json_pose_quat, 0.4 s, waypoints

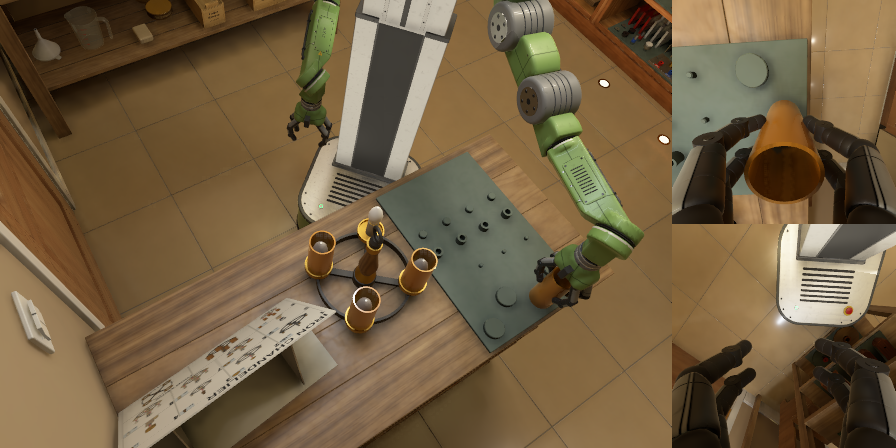R 172 -184 702, 0 -1 -100, -8 100 -1, 70, tips 18 -43 147, 18 43 147, -18 43 147, -18 -43 147. L 555 532 947, 0 0 -100, 71 71 0, 39, tips 19 28 146, 18 -27 146, -18 -28 146, -18 28 146. Base. Camera 1162 105 2029, -48 -8 -88, -30 95 8
{"right": {"position": [0.172, -0.184, 0.702], "rotation": [0.001, -0.041, 0.999, -0.003], "gripper": 0.070, "thumb": [0.018, -0.043, 0.147], "index": [0.018, 0.043, 0.147], "middle": [-0.018, 0.043, 0.147], "ring": [-0.018, -0.043, 0.147]}, "left": {"position": [0.555, 0.532, 0.947], "rotation": [0.001, -0.383, -0.924, 0.001], "gripper": 0.039, "thumb": [0.019, 0.028, 0.146], "index": [0.018, -0.027, 0.146], "middle": [-0.018, -0.028, 0.146], "ring": [-0.018, 0.028, 0.146]}, "base": [0.000, 0.000, 0.000]}

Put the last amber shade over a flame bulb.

{"right": {"rotation": [0.002, -0.041, 0.999, -0.003]}, "left": {"position": [0.555, 0.531, 0.958], "gripper": 0.024, "thumb": [0.019, 0.018, 0.143], "index": [0.018, -0.011, 0.142], "middle": [-0.018, -0.013, 0.142], "ring": [-0.018, 0.012, 0.142]}}
